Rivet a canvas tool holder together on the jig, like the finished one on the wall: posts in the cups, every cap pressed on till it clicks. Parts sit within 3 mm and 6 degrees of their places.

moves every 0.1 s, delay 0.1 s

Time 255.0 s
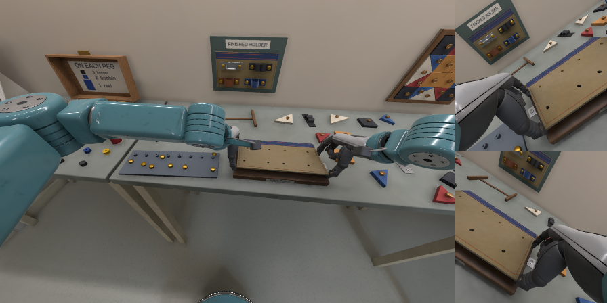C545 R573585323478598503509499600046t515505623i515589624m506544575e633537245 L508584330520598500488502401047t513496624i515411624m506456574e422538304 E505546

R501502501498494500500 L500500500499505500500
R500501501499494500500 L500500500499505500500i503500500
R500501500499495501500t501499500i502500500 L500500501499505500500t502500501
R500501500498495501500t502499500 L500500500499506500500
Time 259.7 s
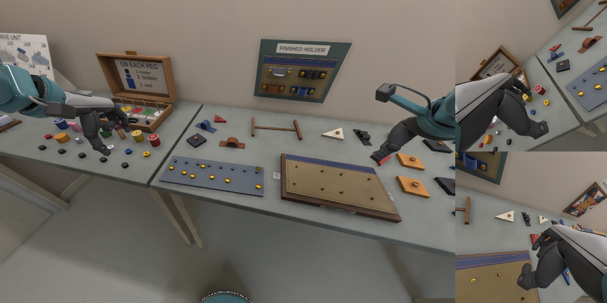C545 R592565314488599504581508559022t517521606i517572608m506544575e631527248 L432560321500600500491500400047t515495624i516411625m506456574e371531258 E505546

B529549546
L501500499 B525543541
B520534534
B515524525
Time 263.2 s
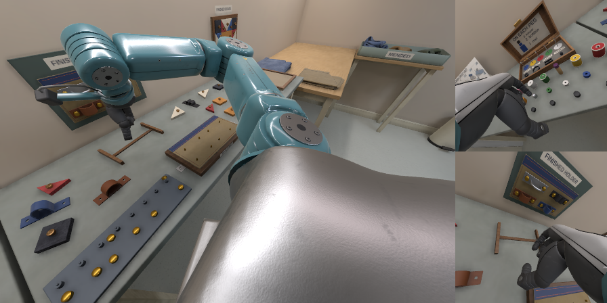C545 R433565335494599489457508590022t517521606i517572608m506544575e504528361 L401560175500600500597500476047t515495624i516411625m506456574e454531105 E424546

R511510543501513499500
R513511548501514498500
R513511550501515498500
R513511550502515498500
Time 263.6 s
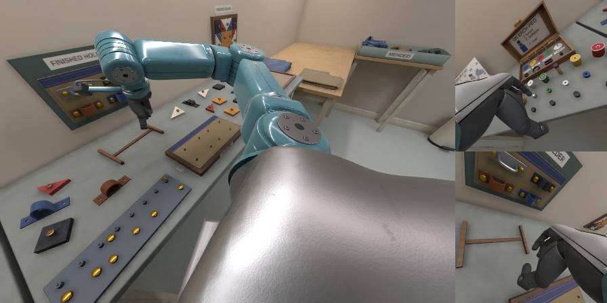C545 R437569350495599491472507596022t517521606i517572608m506544575e512531362 L401560175500600500597500476047t515495624i516411625m506456574e454531105 E424546

R513511549502515498500
R513511549502515498500
R513511550502515499500
R513511550502515499500
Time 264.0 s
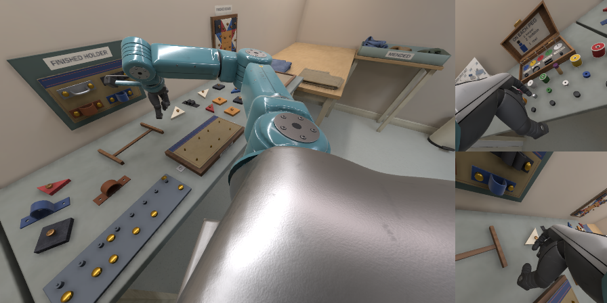C545 R443574374496600494496506600022t517521606i517572608m506544575e518534363 L401560175500600500597500476047t515495624i516411625m506456574e454531105 E424546

R513511550502515498500
R512511549502515498500e498499500
R512511549502515499500e494498500
R512510549502515499500e489498500
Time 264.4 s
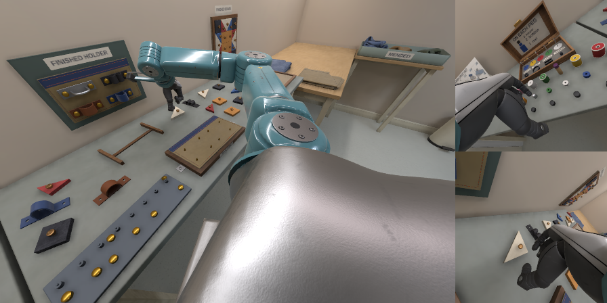C545 R449579396497600496519504598022t517521606i517572608m506544575e518535363 L401560175500600500597500476047t515495624i516411625m506456574e454531105 E424546

R512511549502514498500
R512511548502514498500
R512510545502514499500
R508508536502511499500
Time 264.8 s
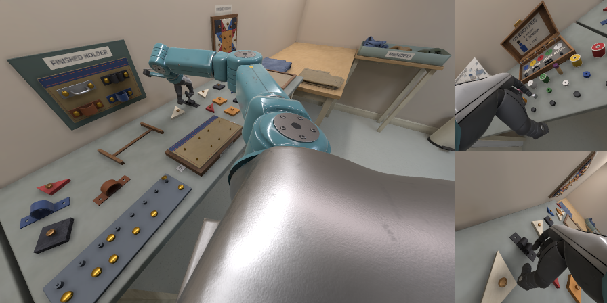C545 R455584417500600498540502592022t517521606i517572608m506544575e512534363 L401560175500600500597500477047t515495624i516411625m506456574e454531105 E424546

R505505524502507499500
R502502512
R500501503501501500500
R499500500
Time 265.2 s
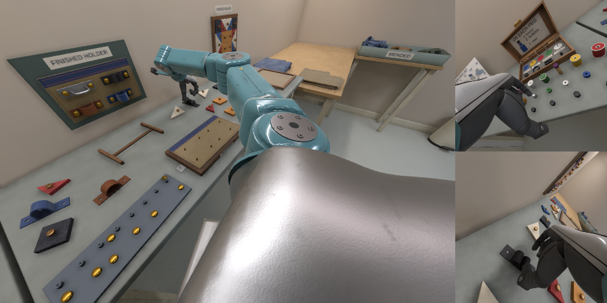C545 R457586426500600500548500588022t517521606i517572608m506544575e505535361 L401560175500600500597500476047t515495624i516411625m506456574e454531105 E424546

hold
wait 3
R498505499
R496510498500499500500
R497512498
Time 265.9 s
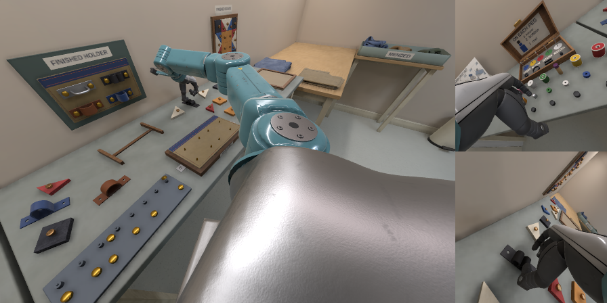C545 R456586426500600500548500588022t517521606i517572608m506544575e505535361 L401560175500600500597500476047t515495624i516411625m506456574e454531105 E424546

R499511499
R500507500
hold
hold
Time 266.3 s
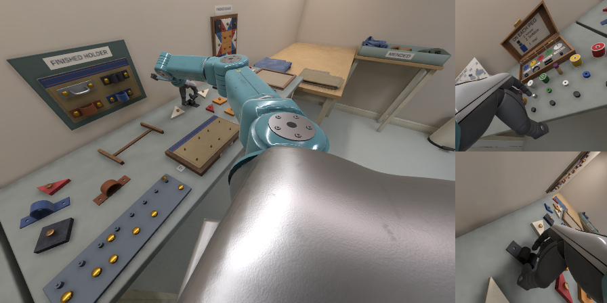C545 R456590425500600500547500588022t517521606i517572608m506544575e504537361 L401560175500600500597500476047t515495624i516411625m506456574e454531105 E424546

Rt500503500i500497500
Rt501505500i501495500
Ri501495500
Ri501495500
Rt500502500i500495500
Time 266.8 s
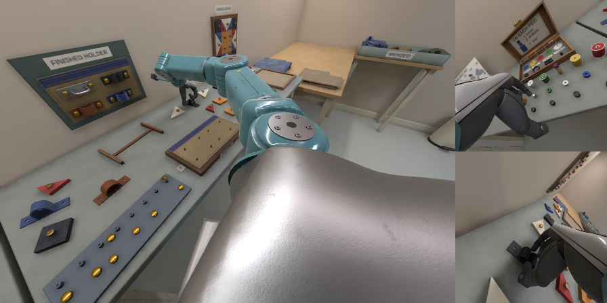C545 R455591425500600500547500588016t517525606i517568608m506544575e504537361 L401560175500600500597500476047t515495624i516411625m506456574e454531105 E424546

Rt500502500i500495500
Rt500502500i500495500
Rt500499500i500499500
Rt500503498i501496497m500500498
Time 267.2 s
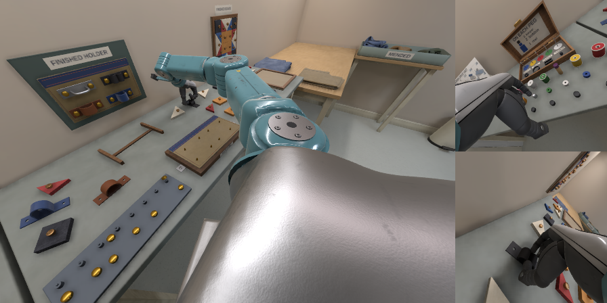C545 R455590425500600500547500588012t517527607i518563609m506544575e504537361 L401560175500600500597500477047t515495624i516411625m506456574e454531105 E424546

Rt500507497i501493496m500500497
Rt501510496i502491495m500500497
Rm500500497
Rt500510496i502489495m500500497
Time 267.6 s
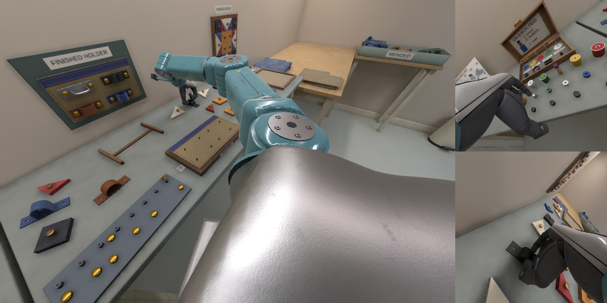C545 R455591425500600500547500588010t518528606i518563608m506544571e504537361 L401560175500600500597500476047t515495624i516411625m506456574e454531105 E424546

Rm500500497
Rm500500497
R500499500
R500491500m500500497
R500481499
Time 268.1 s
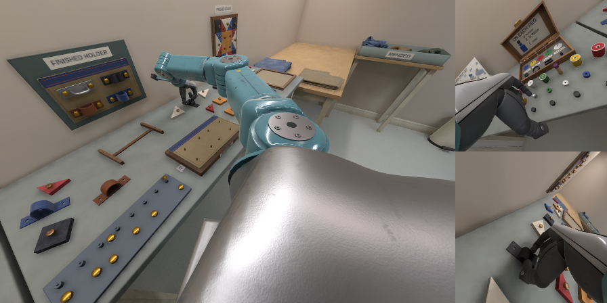C545 R456590425500600500547500588010t518528607i518563608m506544568e504537361 L401560175500600500597500476047t515495624i516411625m506456574e454531105 E424546

R503472494500496500500i502489495m500500497
R507469488500490500500
R515478478500482500500
R521491467499474500500m500501498
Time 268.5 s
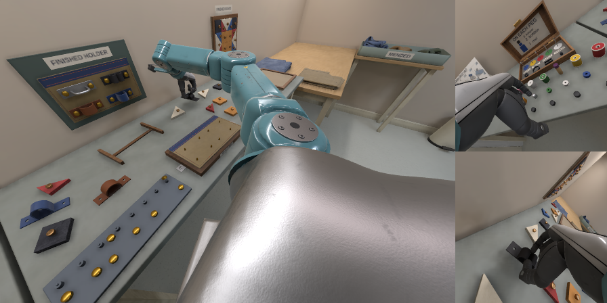C545 R457580423500600501541499591010t518528607i518563608m506544564e510534362 L401560175500600500597500476047t515495624i516411625m506456574e454531105 E424546

R524499462499470500500
R523501460499469500500
R523501460499469500500
R524501460499469500500e553513484
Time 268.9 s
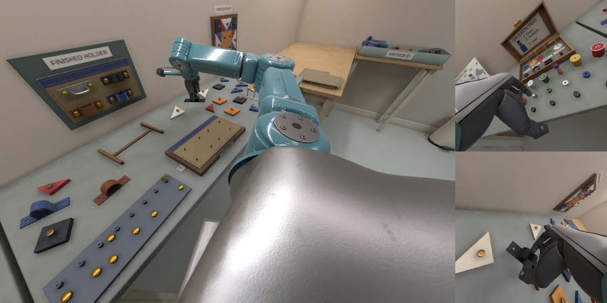C545 R466578408500600501501499600010t518528607i518563608m506545563e536537361 L401560175500600500597500476047t515495624i516411625m506456574e454531105 E424546

R524500461499469500500
R523501461499469500500
R523501461499469500500
R523501461499470500500e538513472
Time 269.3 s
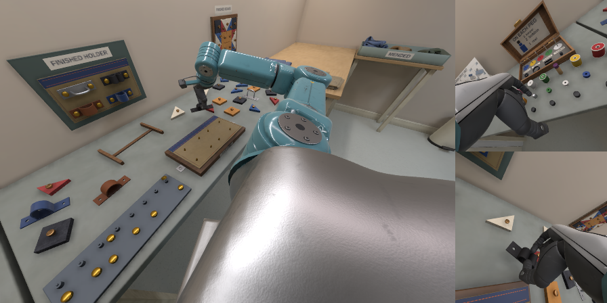C545 R476578391500600501458499591010t518528607i518563608m506545563e557542353 L401560175500600500597500476047t515495624i516411625m506456574e454531105 E424546

R523500462499470500500e534512471
R521501464499472500500e528512472
R515504474499479500500
R508506485499487500500
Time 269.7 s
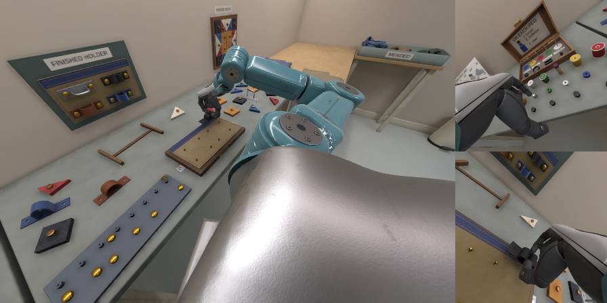C545 R486578375500600501424499565010t518528607i518563608m506545563e572547341 L401560175500600500597500477047t515495624i516411625m506456574e454531105 E424546

R504504494
R502502498
hold
R499500500499500500500
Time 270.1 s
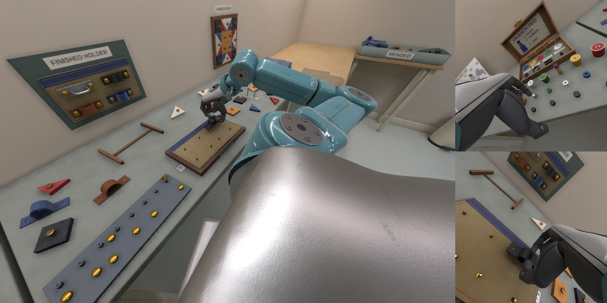C545 R488579371500600501417499556010t518528607i518563608m506545563e576548337 L401559175500600500597500477047t515495624i516411625m506456574e454531105 E424546

R500500500
hold
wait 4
R500501501
hold
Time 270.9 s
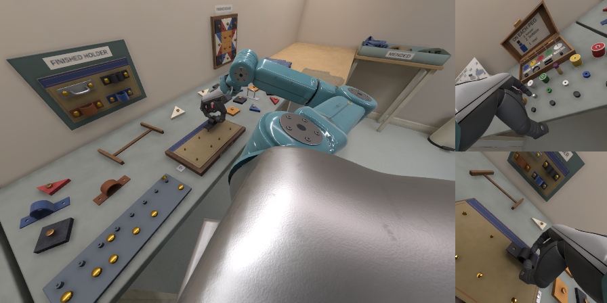C545 R488579371500600500417500556010t518528607i518563608m506545563e576548337 L401559175500600500597500476047t515495624i516411625m506456574e454531105 E424546

R501500500
hold
hold
R500504499499499500500
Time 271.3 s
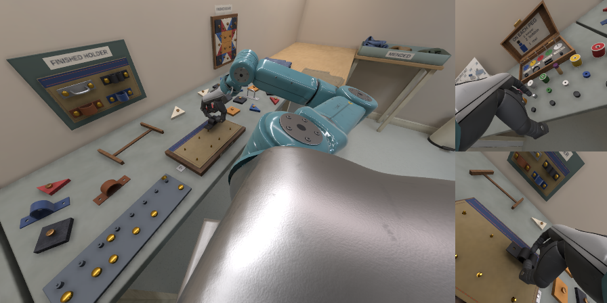C545 R488579371500600500417500556010t518528607i518563608m506545563e576548337 L401559175500600500597500476047t515495624i516411625m506456574e454531105 E424546

R500508498497498500500
R500509498
R500507499
R500504500
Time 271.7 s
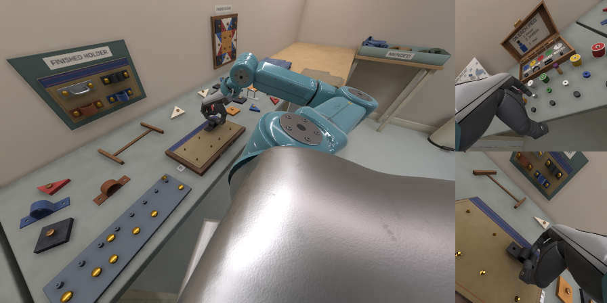C545 R488582370500600497416501554010t518528607i518563608m506545563e576548336 L401559175500600500597500476047t515495624i516411625m506456574e454531105 E424546

R500502500
hold
hold
hold
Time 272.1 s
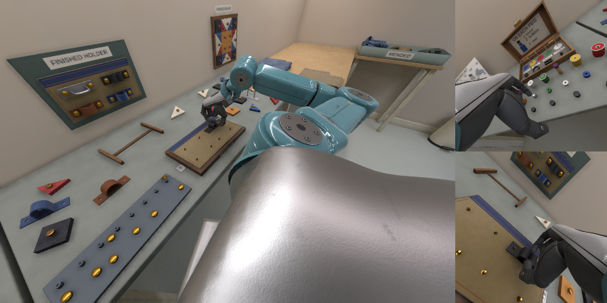C545 R488583370500600497416501554010t518528607i518563608m506545563e577549336 L401559175500600500597500477047t515495624i516411625m506456574e454531105 E424546

R500501500
Rt500507496i502492496
R500501500t500503499i501497499
Rt500499500i500501500
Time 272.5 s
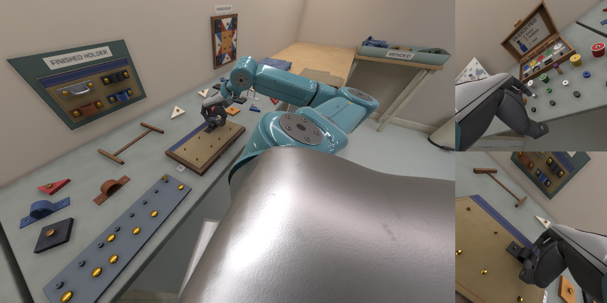C545 R488583370500600497416501554010t518529607i518563608m506545563e577549336 L401559175500600500597500477047t515495624i516411625m506456574e454531105 E424546

Rt499498500
Rt499497500i499502500
Rt499497500i499503500
Rt500498500i499503500
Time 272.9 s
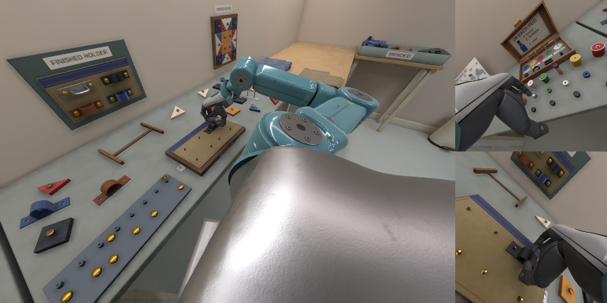C545 R488584370500600497416501554013t517526607i517565608m506545563e577549336 L401559175500600500597500476047t515495624i516411625m506456574e454531105 E424546

Ri500503500m500499505
Rt500500499i500502499m500498507
Rt500501499m500499509
hold
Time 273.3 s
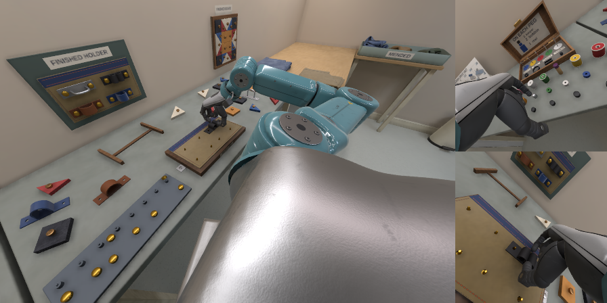C545 R488584370500600497416501554016t517525607i517568608m506543568e577549336 L401559175500600500597500476047t515495624i516411625m506456574e454531105 E424546

Rm500500504
Rm500500503
R500499500t500503500i500497500
R496494498500498500500t500501500i500499500
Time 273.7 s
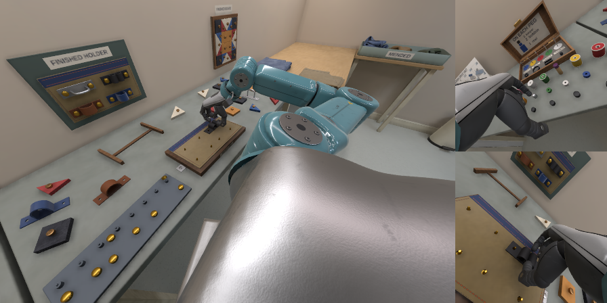C545 R488584370500600497416501554015t517526606i517568608m506543574e577549336 L401559175500600500597500476047t515495624i516411625m506456574e454531105 E424546

R489488495500495500500t500504499i500496499m500500499
R474487489500491500500t500503500i500497500m500501500e483498519
R461489484500487500500t500502499i500497499m500500499
R454490480500484501500t500499501i500499501m500500501
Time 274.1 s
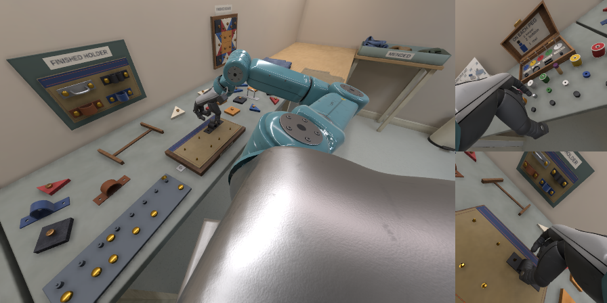C545 R481579367500600498411501546010t517529606i518565607m506544574e573547340 L401559175500600500597500477047t515495624i516411625m506456574e454531105 E424546

R453490479500483501500t500499500i500499500
R453490479500483501500t501504499i501495498m500500498
R452490480500483500500t500501500i500499500m500501500
R452490480501483500500t501504499i501496499m500500499
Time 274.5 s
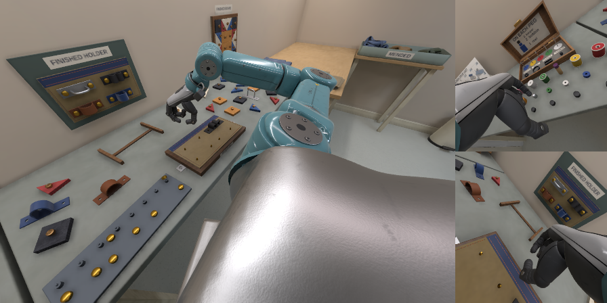C545 R461575358500600497403500523007t518531606i518562606m506543573e558542353 L401559175500600500597500477047t515495624i516411625m506456574e454531105 E424546

R452490479501483501500t500499501i500502501m500500502
R453490479500483501500
R453490479500483501500
R453490480500483501500
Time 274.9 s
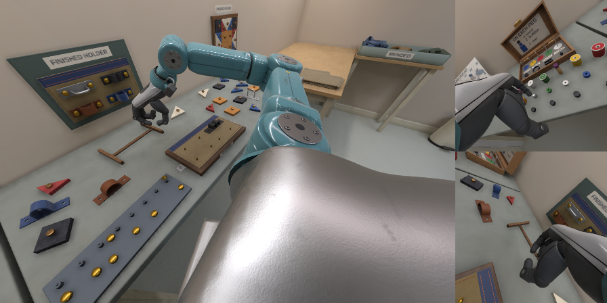C545 R441570349500600498400500497007t518531606i518563607m506543574e537537361 L401559175500600500597500477047t515495624i516411625m506456574e454531105 E424546

R453490480500483500500e450485504
R454490480500483500500e449483499
R457490481501485501500
R466493485500488501500
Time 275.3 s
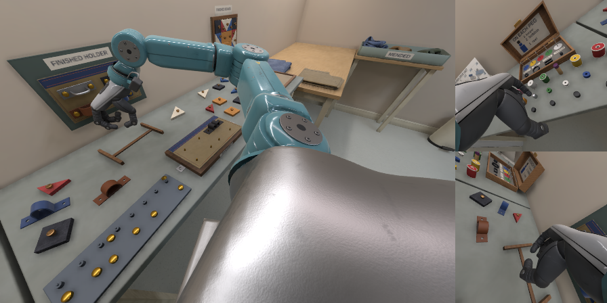C545 R420567341501600498404500472008t518530606i518563607m506543575e515531363 L401560175500600500597500476047t515495624i516411625m506456574e454531105 E424546

R477495490500492501500
R489497495500496501500
hold
hold
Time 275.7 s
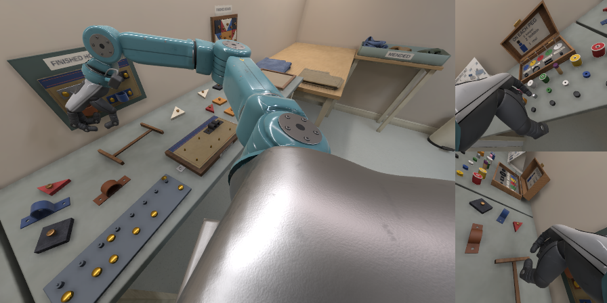C545 R412565337500600498407500463008t518530606i518563607m506543575e503529361 L401560175500600500597500476047t515495624i516411625m506456574e454531105 E424546

hold
B499497499
B496491494
B491482488
B487472482
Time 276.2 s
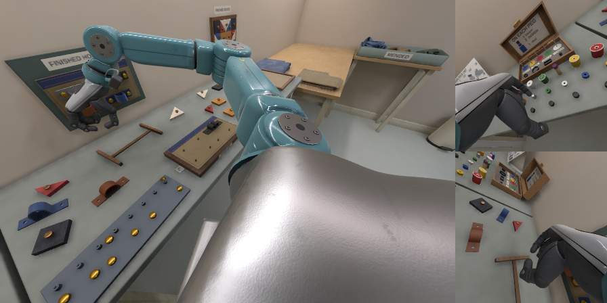C545 R412565337500600499407500463008t518530606i518563607m506543575e503529361 L401560175500600500597500476047t515495624i516411625m506456574e454531105 E424546

B483463477
B479456473
B476450469
B474445466
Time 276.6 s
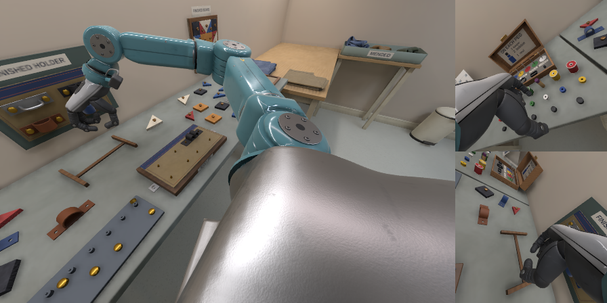C545 R412565337500600499407500463008t518530606i518563607m506543575e504529361 L401560175500600500597500476047t515495624i516411625m506456574e454531105 E424546

B472442464
B471441463
B471441462
B472443463
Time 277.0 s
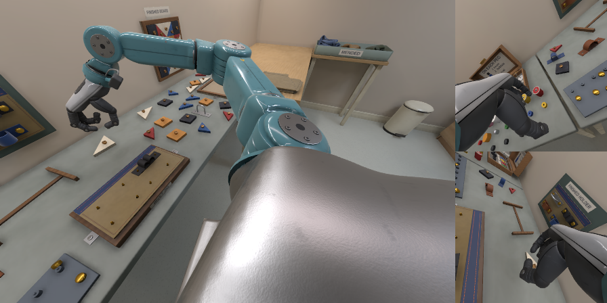C545 R412565337500600498407499463008t518530606i518563607m506543575e503529361 L401560175500600500597500476047t515495624i516411625m506456574e454531105 E424546

B474446466
B476451469
B479457473
B483464477
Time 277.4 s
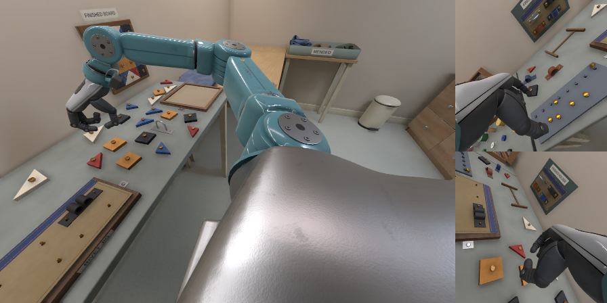C545 R412565337500600498407499463008t518530606i518563607m506543575e503529360 L401560175500600500597500477047t515495624i516411625m506456574e454531105 E424546

R499500499 B487472482
B492481488
B496490494
hold
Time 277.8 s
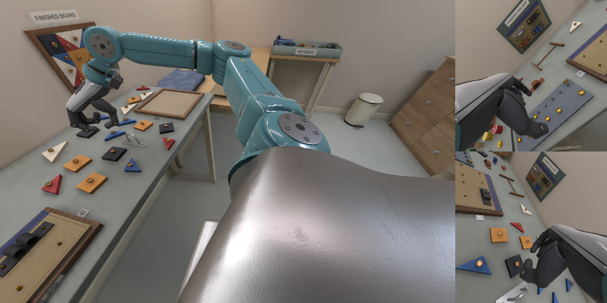C545 R412565337500600498407499463008t518530606i518563607m506543575e503529360 L401560175500600500597500477047t515495624i516411625m506456574e453531104 E424546

hold
hold
hold
hold
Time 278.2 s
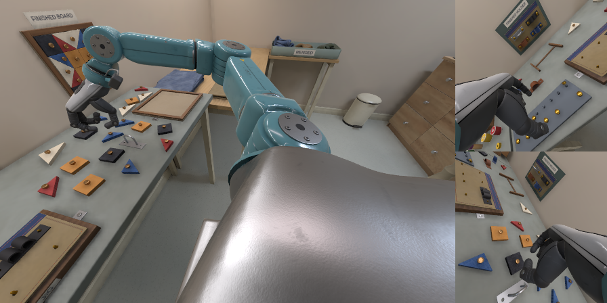C545 R412565337500600498407499463008t518530606i518563607m506543575e503529361 L401560175500600500597500477047t515495624i516411625m506456574e454531105 E424546

E508500
E530500
E562500
E595500
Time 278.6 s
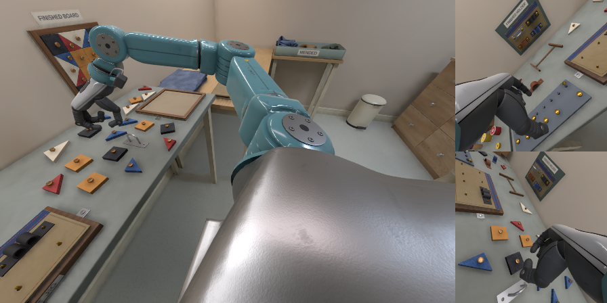C545 R416565341500600498406499467008t518530606i518563607m506543575e508529361 L399560179500600500596500473047t515495624i516411625m506456574e449531107 E426546

E622500
E639500
E645500
E639500
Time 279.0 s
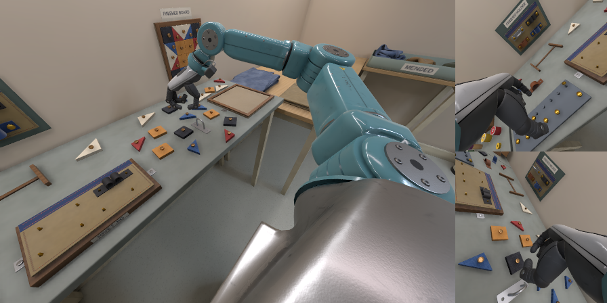C545 R477565367499600499401499514008t518530606i518563607m506543575e567529343 L387560232500600500573500432047t515495624i516411625m506456574e398531145 E453546

E622500
E594500
E559500
hold
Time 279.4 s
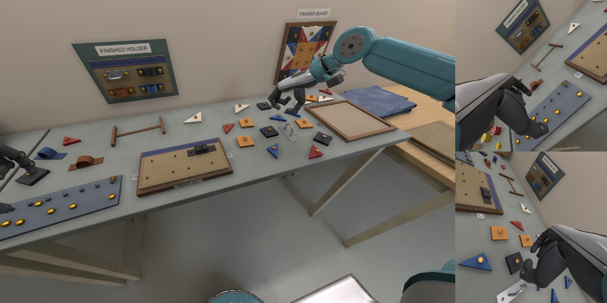C545 R553565360499600499423499564008t518530606i518563607m506543575e617529291 L405560292500600500526500403047t515495624i516411625m506456574e369531212 E485546

hold
hold
hold
hold
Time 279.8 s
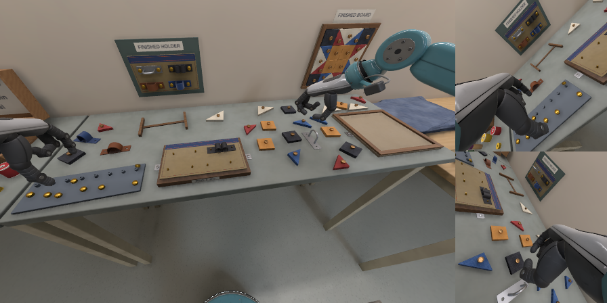C545 R566565354499600499430499571008t518530606i518563607m506543575e623529279 L412560302500600500516500401047t515495624i516411625m506456574e368531226 E491546

hold
R503503501500493500500
R507508502500486500500
R513513504500478500500
R516516505500471500500
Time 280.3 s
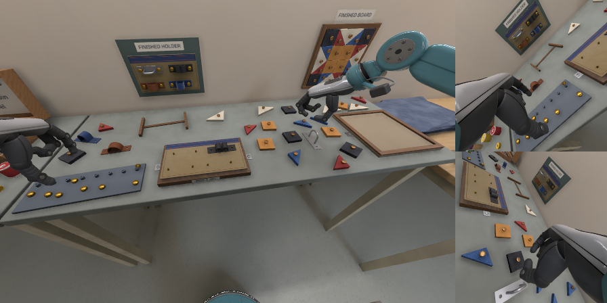C545 R568567354499600499421499561008t518530606i518563607m506543575e622530280 L412560302500600500516500401047t515495624i516411625m506456574e368531226 E491546

R517517505500467500500
R518518505501466499500
R518518505501467499500
R516517505501469499500
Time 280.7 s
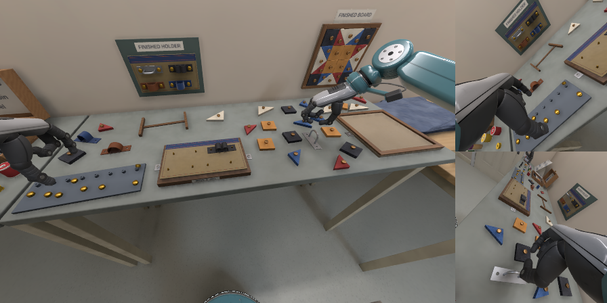C545 R576574357499600499402499518008t518530606i518563607m506543575e617533286 L412560302500600500516500401047t515495624i516411625m506456574e368531226 E491546

R513513504500475499500
R509509503500482499500
hold
R502501500500497500500
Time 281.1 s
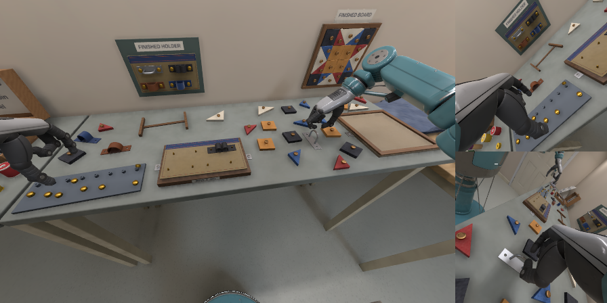C545 R580579358500600500401499486008t518530606i518563607m506543575e607536295 L412560302500600500516500401047t515495624i516411625m506456574e368531226 E491546

R501500500
hold
hold
hold
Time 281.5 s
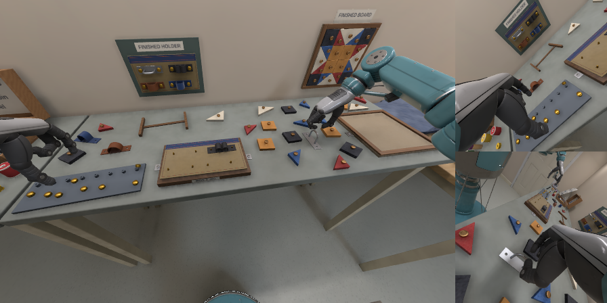C545 R581579358499600499401499485008t518530606i518563607m506543575e606536296 L412560302500600500516500401047t515495624i516411625m506456574e368531226 E491546

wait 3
R500500501
hold
R499500501
hold
hold
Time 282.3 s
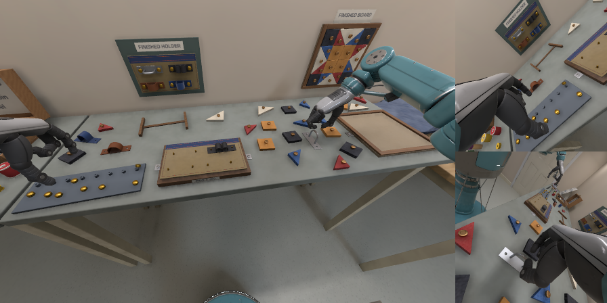C545 R580579358500600499401499485008t518530606i518563607m506543575e606536297 L412560302500600500516500401047t515495624i516411625m506456574e368531226 E491546

R498505498e504498496
R496510496
R497512497
R499511499500500500500
